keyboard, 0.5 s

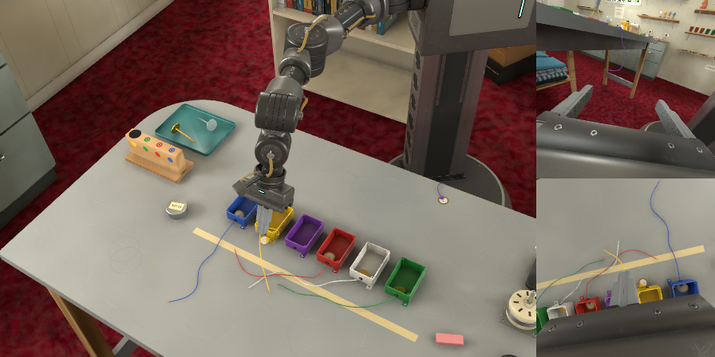R -104 1093 859, -19 93 -30, -83 1 55, 0. L 674 1318 1088, -99 13 7, 7 3 100, 110. Camera 2062, -6 73 68, 100 8 0

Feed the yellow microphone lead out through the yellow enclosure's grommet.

R> d5 r5 w21 k9 j6
